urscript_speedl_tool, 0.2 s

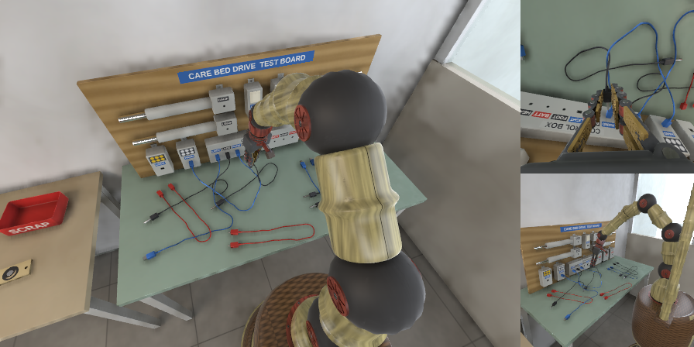R -33 705 620, -15 97 21, -81 0 -59, 17. Base. Head -19 52. Camera 1643, 0 79 61, 100 0 0

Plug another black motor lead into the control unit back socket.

speedl(in_tool([-0.041, -0.040, 0.027, 0.17, -0.03, 0.65]), a=5)
rq_move(255)
set_base([0.000, 0.000, 0.00])
set_head([0.00, 0.00])
